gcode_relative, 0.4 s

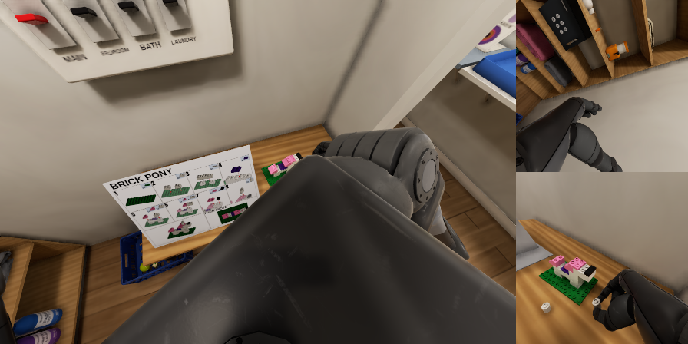R 140 -487 806, 10 43 -90, 99 -17 3, 3, tips 15 33 124, 16 59 126, 6 44 66, -10 41 59, -22 41 53. L 533 356 1128, 97 -21 14, -25 -88 40, 96, tips 15 12 123, 21 -106 124, 4 -106 125, -13 -107 122, -28 -104 102. Base. Head -44 62. Camera 36 -45 1437, 34 -33 -88, -69 -72 0

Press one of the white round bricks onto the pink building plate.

T1 G91 G1 X-2.8 Y-2.2 Z-33.6 A8.4 B-0.5 C-8.6 S0.2
